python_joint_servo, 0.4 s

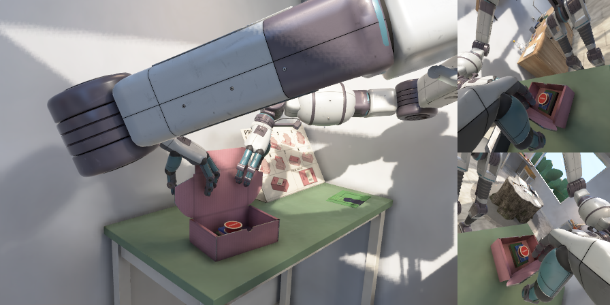R joints 68 47 -71 93 106 -66 -86, 641 -131 966, 22 13 -97, -44 90 3, 71, tips 21 12 153, 30 104 154, 5 104 154. L joints 71 34 -71 79 108 -79 -102, 674 71 961, 16 -20 -97, 70 71 -3, 71, tips 21 -13 153, 30 -103 155, 6 -104 155. Torso joints 565. Base. Camera -67 669 1267, 69 -69 -21, -70 -71 3
right.servo_j([1.191, 0.812, -1.241, 1.625, 1.845, -1.148, -1.495])
right.gripper.move(0.071)
right.move_thumb(0.021, 0.012, 0.153)
right.move_index(0.030, 0.104, 0.154)
right.move_middle(0.005, 0.104, 0.154)
left.servo_j([1.240, 0.595, -1.244, 1.380, 1.892, -1.384, -1.784])
left.gripper.move(0.071)
left.move_thumb(0.021, -0.013, 0.153)
left.move_index(0.030, -0.103, 0.155)
left.move_middle(0.006, -0.104, 0.155)
torso.move(0.565)
base.move(0.000, 0.000, 0.000)

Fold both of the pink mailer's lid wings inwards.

right.servo_j([1.188, 0.809, -1.242, 1.620, 1.846, -1.151, -1.506])
right.move_thumb(0.022, 0.012, 0.153)
left.servo_j([1.247, 0.597, -1.261, 1.378, 1.902, -1.372, -1.788])
left.move_index(0.030, -0.104, 0.155)
left.move_middle(0.006, -0.103, 0.155)
